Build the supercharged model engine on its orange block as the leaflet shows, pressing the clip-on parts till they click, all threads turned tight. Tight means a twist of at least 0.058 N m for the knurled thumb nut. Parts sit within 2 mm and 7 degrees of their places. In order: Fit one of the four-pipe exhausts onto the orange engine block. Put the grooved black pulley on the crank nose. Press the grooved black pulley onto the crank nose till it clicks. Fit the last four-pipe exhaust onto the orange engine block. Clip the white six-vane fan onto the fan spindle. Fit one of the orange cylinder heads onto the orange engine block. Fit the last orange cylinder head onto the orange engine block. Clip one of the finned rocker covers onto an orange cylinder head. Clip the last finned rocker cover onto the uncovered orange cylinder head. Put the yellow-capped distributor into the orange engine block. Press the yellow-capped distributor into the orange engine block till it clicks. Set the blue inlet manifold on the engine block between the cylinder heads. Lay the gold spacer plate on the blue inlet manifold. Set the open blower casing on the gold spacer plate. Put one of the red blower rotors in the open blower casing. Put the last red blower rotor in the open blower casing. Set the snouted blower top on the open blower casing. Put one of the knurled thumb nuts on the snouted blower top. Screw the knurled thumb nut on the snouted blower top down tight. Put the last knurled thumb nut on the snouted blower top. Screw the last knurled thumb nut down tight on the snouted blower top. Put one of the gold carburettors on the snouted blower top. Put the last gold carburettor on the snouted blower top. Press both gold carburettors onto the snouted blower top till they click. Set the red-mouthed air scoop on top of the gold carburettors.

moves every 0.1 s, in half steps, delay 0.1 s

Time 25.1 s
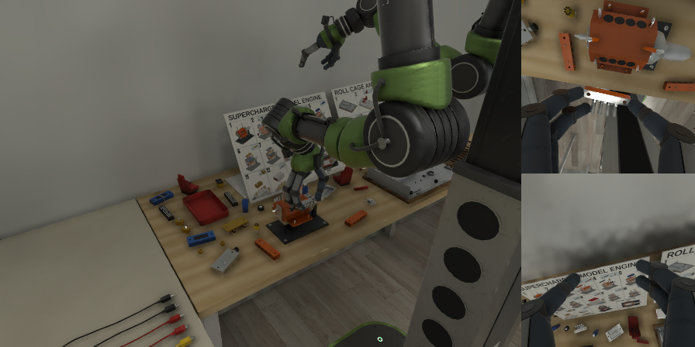C530 R543564542465576554590511542073t500454645i512544647m488544647e622553452 L526628434505599487580504560053t500535645i512461646m488470646e549548358

L492554514
hold
hold
hold
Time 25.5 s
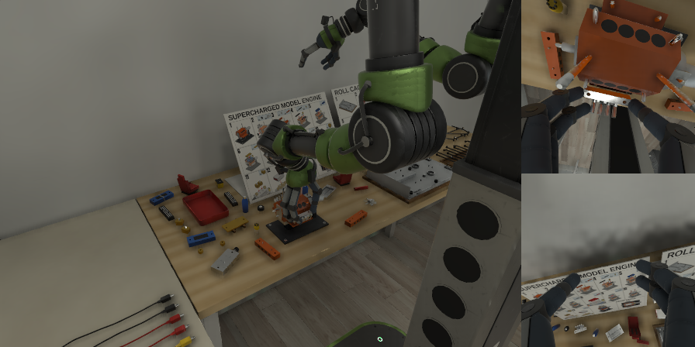C530 R542564542465577554590511542073t500454645i512544647m488544647e622553452 L525639437508599486576503564053t500535645i512461646m488470646e546551364

hold
hold
L502500507499500496500
L501500511496498493500
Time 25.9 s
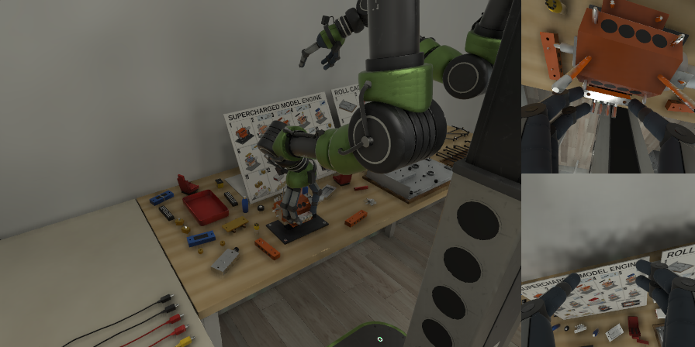C530 R543564542465576554590511542073t500454645i512544647m488544647e622553452 L525640437508599486576503564053t500535645i512461646m488470646e546551364

L501502511496498493500
L500502506
L502506501
L501508498501500498500
